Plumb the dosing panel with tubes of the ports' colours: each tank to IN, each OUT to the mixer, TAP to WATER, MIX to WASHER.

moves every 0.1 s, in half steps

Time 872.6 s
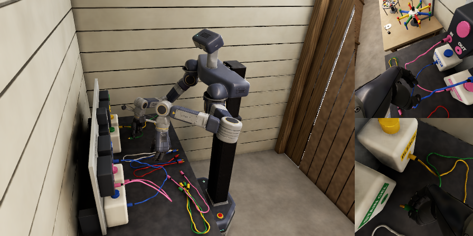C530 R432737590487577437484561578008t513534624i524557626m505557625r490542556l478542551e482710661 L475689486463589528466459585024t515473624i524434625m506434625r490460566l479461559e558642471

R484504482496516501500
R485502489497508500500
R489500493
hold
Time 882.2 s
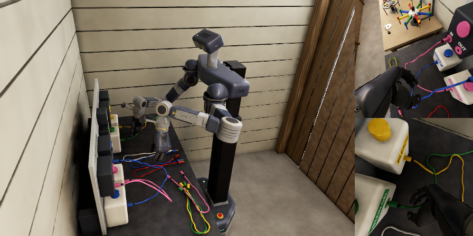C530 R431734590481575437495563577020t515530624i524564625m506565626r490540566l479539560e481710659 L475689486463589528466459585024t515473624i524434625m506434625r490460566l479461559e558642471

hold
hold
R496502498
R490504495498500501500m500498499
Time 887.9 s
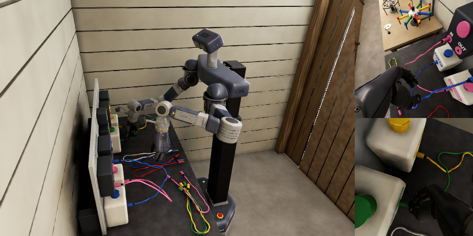C530 R423738584482575436494564577000t516544623i523556626m507550624r490541560l479540554e477707655 L475689486463589528466459585024t515473624i524434625m506434625r490460566l479461559e558642471

Rt499482501i502510499m500518501r500499506l500499503
Rt500490501i501506500m499508501r500500502l500500502
Rt500498500i500501500m499501500r500500501
R504498502r500500501l500500502
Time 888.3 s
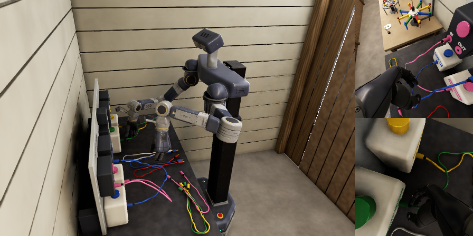C530 R423738585482575436494564577023t515528624i524565625m506565625r490540565l478540558e477707655 L475689486463589528466459585024t515473624i524434625m506434625r490460566l479461559e558642471

R507496505t500502500
R513492510
R523486517l501500501
R529484522
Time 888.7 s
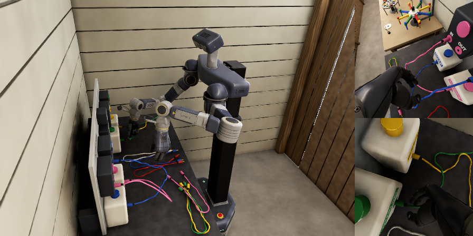C530 R426736586482575436493564577020t515529624i523565625m506565625r490540566l478539559e479708657 L475689486463589528466459585024t515473624i524434625m506434625r490460566l479461559e558642471

R527484522
R520486517m500499500
R513492510
hold
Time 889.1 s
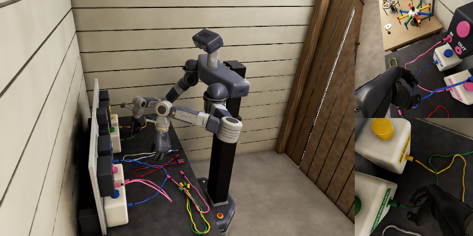C530 R430734590482575436494564577021t515529624i523565625m506565626r490540566l479539560e481710659 L475689486463589528466459585024t515473624i524434625m506434625r490460566l479461559e558642471

hold
hold
R507494505500498500500m500498499e494496505
R514488507502496499500e494494508
R523476512506490500500
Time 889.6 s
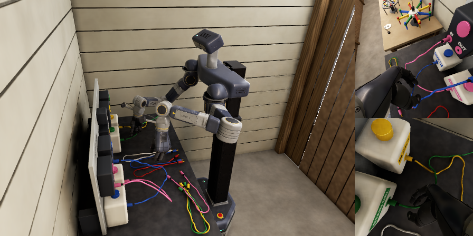C530 R431733590483575437493563577021t515529624i523565625m507565626r490540566l479539560e481709660 L475689486463589528466459585024t515473624i524434625m506434625r490460566l479461559e558642471

R530466514508480501500
R529456515511474501500
R523448515513470502500t500499500
R517444517514468504500m500501500e460456518
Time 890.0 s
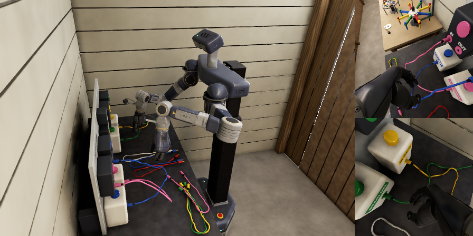C530 R437724593493580441478557579020t515529624i523565625m506563625r490540566l479539560e477706661 L475689486463589528466459585024t515473624i524434625m506434625r490460566l479461559e558642471

R511440519514466504500e448432531
R505436522514466504500e446416538
R503434521514466504500e450410537
R501432523514466507500e459410532
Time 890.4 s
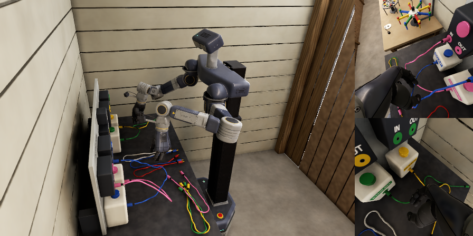C530 R439712597503585448458548577021t515528624i523565625m507565625r490540566l479539560e466689669 L475689486463589528466459585024t515473624i524434625m506434625r490460566l479461559e558642471

R501430523512466508500e469414529
R498430523512468508500e476410531
R497430524511468509500i500501500m500501500e485404534
R497432527511466509500e495402544
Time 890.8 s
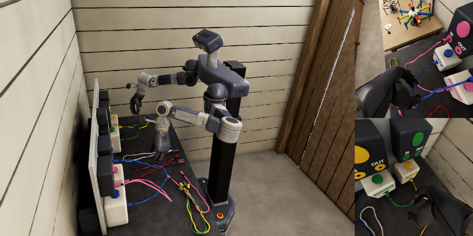C530 R438695603510591460435536566022t515528624i523565625m507565625r490540566l479539560e461669676 L475689486463589528466459585024t515473624i524434625m506434625r490460566l479461559e558642471

R497434527509466511500e505404543
R497436527509466511500e515406542 Le497498500
R498438528509466511500t500499500e524410543
R499442530508468512500e533418545
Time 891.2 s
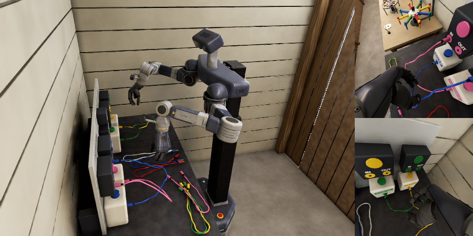C530 R438681609511595470417526549022t515528624i523565625m507566625r490540566l479539560e464647685 L475689486463589528466459585024t515473624i524434625m506434625r490460566l479461559e558642471

R499444530506468513500e535442541
R502448530506466513500e527482535
R503452529505466515500i500501500m500501500e523506533
R505458530503468513500e527506535
